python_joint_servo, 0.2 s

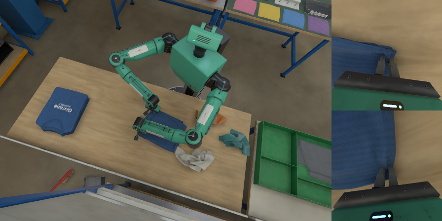R joints 88 21 -108 116 80 -74 75, 436 -24 821, 0 0 -100, 35 -94 1, 11. L joints 88 19 -106 86 89 -73 89, 616 40 821, 1 0 -100, 36 -93 1, 11. Torso joints 596. Base. Camera 786 351 2123, -31 -22 -93, -72 69 8
right.servo_j([1.538, 0.371, -1.887, 2.016, 1.389, -1.295, 1.315])
right.gripper.move(0.011)
left.servo_j([1.533, 0.327, -1.844, 1.493, 1.546, -1.275, 1.550])
left.gripper.move(0.011)
torso.move(0.596)
base.move(0.000, 0.000, 0.000)

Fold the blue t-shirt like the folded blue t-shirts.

right.servo_j([1.532, 0.364, -1.888, 2.012, 1.388, -1.292, 1.319])
right.gripper.move(0.007)
left.servo_j([1.530, 0.333, -1.847, 1.496, 1.543, -1.272, 1.547])
left.gripper.move(0.008)
